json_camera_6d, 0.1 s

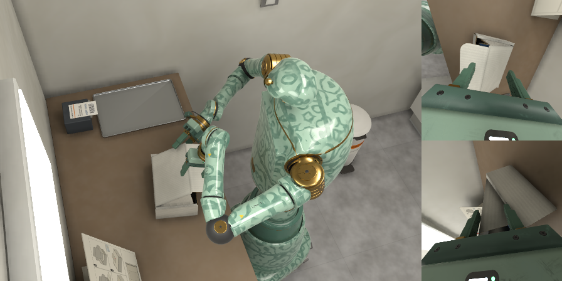R -129 32 1923, -67 73 -12, 25 37 89, 52. L -61 117 1727, -37 58 73, -92 -11 -38, 70. Base. Camera 1705, 5 -58 -81
{"right": {"position": [-0.129, 0.032, 1.923], "rotation": [-0.696, -0.574, 0.432, 0.249, 0.371, 0.894], "gripper": 0.052}, "left": {"position": [-0.061, 0.117, 1.727], "rotation": [0.141, 0.811, -0.568, -0.917, -0.109, -0.384], "gripper": 0.070}, "base": [0.000, 0.000, 0.000]}

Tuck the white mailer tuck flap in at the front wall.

{"right": {"position": [-0.131, 0.038, 1.933], "rotation": [-0.692, -0.573, 0.438, 0.274, 0.353, 0.895], "gripper": 0.055}, "left": {"position": [-0.064, 0.069, 1.762], "rotation": [0.133, 0.810, -0.572, -0.893, -0.153, -0.424], "gripper": 0.070}, "base": [0.000, 0.000, -0.001]}
